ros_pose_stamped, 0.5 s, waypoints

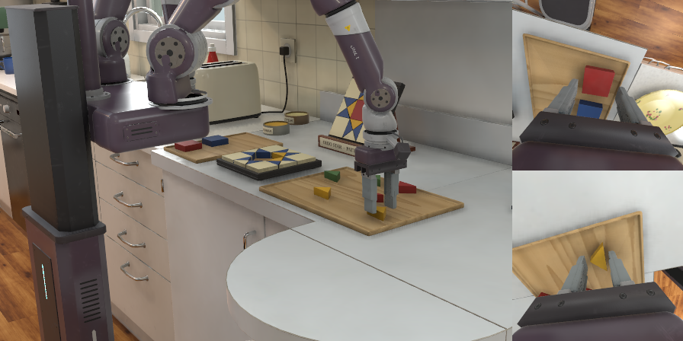R 352 -469 33, 1 0 -100, -99 11 -1, 40. L 343 310 59, 1 0 -100, -5 100 0, 70. Base. Camera -617 -1460 499, 54 80 -27, 82 -57 -4
right_pose: {position: {x: 0.3522, y: -0.4687, z: 0.0331}, orientation: {x: -0.669, y: 0.744, z: -0.004, w: 0.003}}
right_gripper: {position: 0.0405}
left_pose: {position: {x: 0.3430, y: 0.3097, z: 0.0587}, orientation: {x: -0.023, y: 1.000, z: -0.002, w: 0.003}}
left_gripper: {position: 0.0702}
base: {forward: 0.0000, left: 0.0000, turn_left: 0.000}

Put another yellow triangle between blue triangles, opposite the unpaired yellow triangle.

right_pose: {position: {x: 0.3522, y: -0.4684, z: 0.0436}, orientation: {x: -0.668, y: 0.744, z: -0.004, w: 0.003}}
right_gripper: {position: 0.0245}
left_pose: {position: {x: 0.3429, y: 0.3098, z: 0.0587}, orientation: {x: -0.023, y: 1.000, z: -0.002, w: 0.003}}
base: {forward: 0.0001, left: 0.0000, turn_left: 0.000}
